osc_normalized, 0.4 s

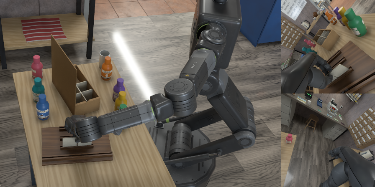R 517 -31 382, 0 0 -100, 100 0 0, 96, tips 15 -12 123, 21 106 124, 4 106 125, -13 107 122, -28 104 102. L 437 570 63, 19 -2 -98, -34 94 -9, 0, tips 15 -38 124, 23 -52 125, 6 -52 125, -10 -40 63, -21 -39 57. Base. Camera 238 1414 1117, 1 -73 -68, -98 -14 14

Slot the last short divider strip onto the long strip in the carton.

[0.000, 0.000, 0.000, 0.000, 0.000, 0.000, -1.00, 0.000, 0.000, 0.000, 0.000, 0.000, 0.000, 0.000, 0.000, 0.000, 0.000, 0.000, 0.000, 0.000, 0.000, 0.000, -0.020, -0.076, 0.240, 0.000, 0.000, 0.000, 1.00, 0.000, 0.000, 0.000, -0.003, 0.011, -0.003, 0.000, 0.011, -0.004, 0.001, 0.001, -0.024, -0.002, -0.007, -0.014, 0.000, 0.000, 0.000]
